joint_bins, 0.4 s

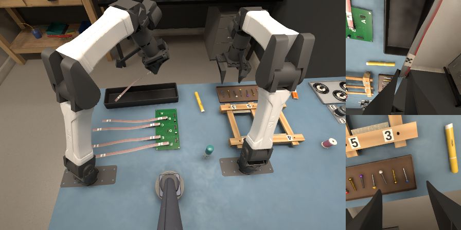R joints 0 27 72 83 89 0, 399 -295 118, -4 2 -100, -1 100 2, 75. L joints 34 31 54 76 74 -52, 425 38 175, 12 -41 -91, 99 5 10, 17. Camera -91 -5 632, 54 -4 -84, -7 -100 0

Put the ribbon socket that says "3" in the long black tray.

128 128 128 128 128 128 255 140 165 128 110 130 141 23
